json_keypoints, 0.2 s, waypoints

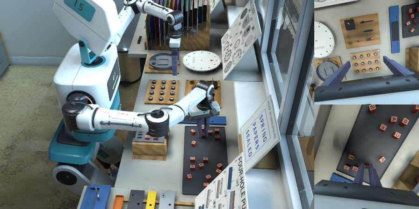R 526 -9 789, 0 0 -100, -94 -33 0, 17. L 380 320 946, 0 0 -100, 0 -100 0, 128. Base. Camera 518 -1254 1958, -12 77 -62, 99 12 -5
{"right": {"points": [526.1, -8.7, 908.7, 543.6, -2.4, 788.7, 508.5, -14.8, 788.7]}, "left": {"points": [380.0, 319.6, 1066.4, 380.1, 245.5, 946.5, 380.0, 393.5, 946.3]}, "base": [0.0, 0.0, 0.000]}

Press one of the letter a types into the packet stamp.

{"right": {"points": [526.1, -8.7, 925.3, 535.6, -5.1, 805.3, 516.7, -11.8, 805.3]}, "base": [0.1, 0.0, 0.000]}
